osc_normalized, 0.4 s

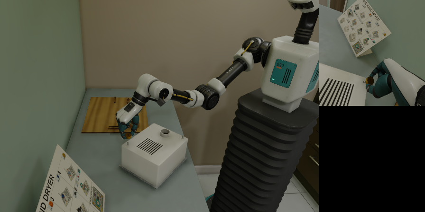R 662 -299 171, -2 -2 -100, 100 -2 -2, 11, tips 15 28 124, 15 63 125, 6 45 62, -10 43 55, -22 42 50. Base. Camera 1142 363 761, -61 -63 -48, -74 66 8

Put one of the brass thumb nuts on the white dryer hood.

[0.002, -0.003, -0.015, 0.000, 0.000, 0.000, 1.00, 0.000, 0.000, 0.000, 0.000, 0.000, 0.000, 0.000, 0.000, 0.000, 0.000, 0.000, 0.000, 0.000, 0.000, 0.000, 0.000, 0.000, 0.000]
